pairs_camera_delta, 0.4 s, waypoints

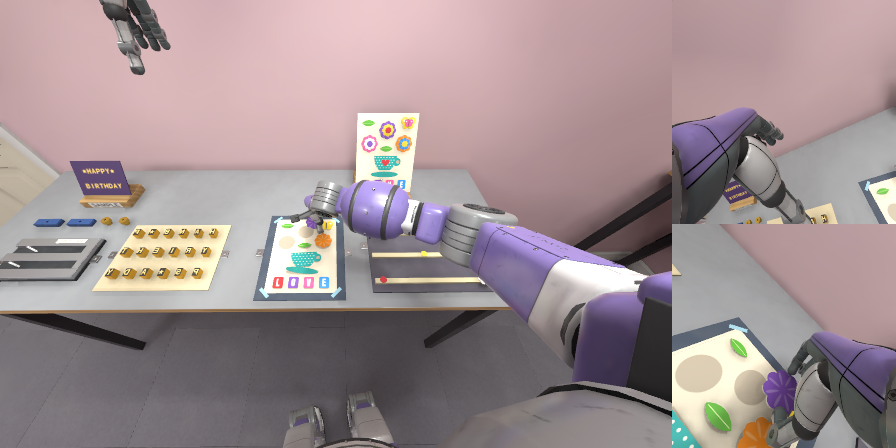R -66 -5 712, 1 63 78, -34 -73 59, 30, tips 16 16 108, 16 78 109, 7 44 67, -10 42 59. L -285 -263 341, 0 62 78, 20 77 -61, 96, tips 15 12 123, 21 -106 124, 4 -106 125, -13 -107 122. Base. Head -11 52. Camera 595, 0 -62 -78

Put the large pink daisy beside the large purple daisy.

R: position x=-31 y=+18 z=+15 rotation rx=+0.4 ry=-2.1 rz=-2.4 grip=-3 thumb thumb_x=+0 thumb_y=+1 thumb_z=+0 index index_x=+0 index_y=-2 index_z=-1 middle middle_x=+0 middle_y=+0 middle_z=+0 ring ring_x=+0 ring_y=-1 ring_z=+0 | L: position x=+0 y=+0 z=+0
